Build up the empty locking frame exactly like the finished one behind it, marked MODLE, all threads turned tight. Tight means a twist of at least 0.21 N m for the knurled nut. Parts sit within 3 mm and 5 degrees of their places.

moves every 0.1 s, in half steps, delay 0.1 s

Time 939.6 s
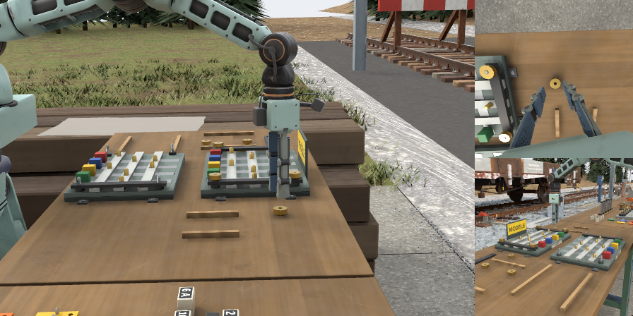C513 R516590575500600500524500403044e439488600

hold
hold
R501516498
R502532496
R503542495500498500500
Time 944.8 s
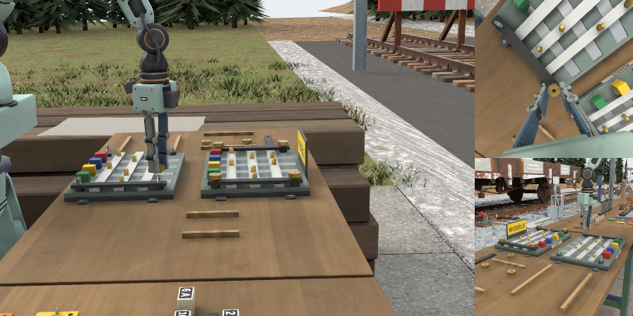C513 R449585610500600500540500592028e405440599

R498506499
R500504500
R500504500
R500506500
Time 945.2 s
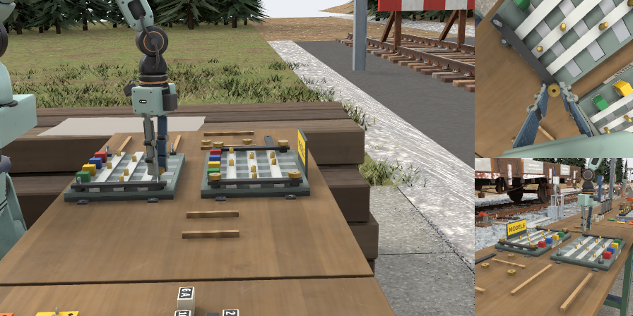C513 R448586610500600500540500592028e406441599

R500506500
R500506500
R500508500
R500508500
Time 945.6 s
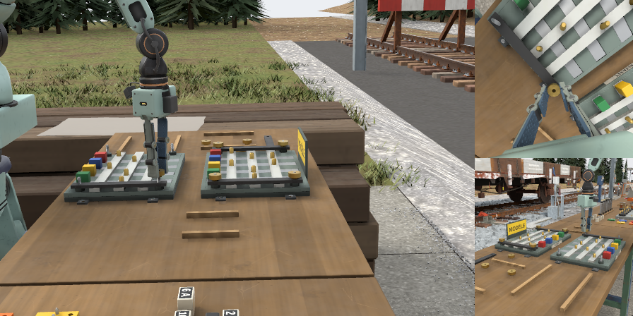C513 R448587610500600500540500592028e407441599

R500508500
hold
hold
R498500499498500499500
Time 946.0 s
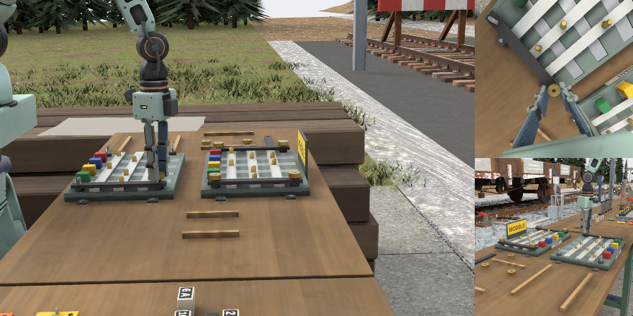C513 R448589610500600500540500592029e408442600

hold
hold
R501500498500506500500
R501500498500538500500
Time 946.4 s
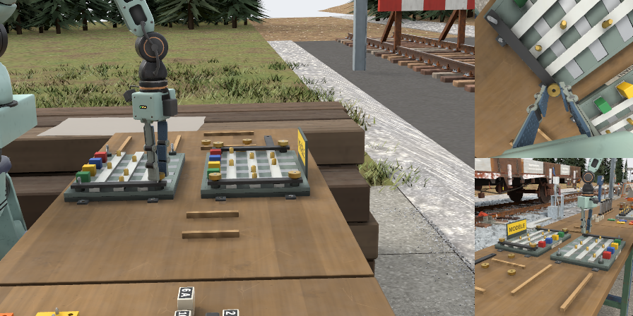C513 R448589610501600500540500592028e408442600

R501502498500572500500
R501502498498590499500
R501504498498594499500
R499502497498592499500
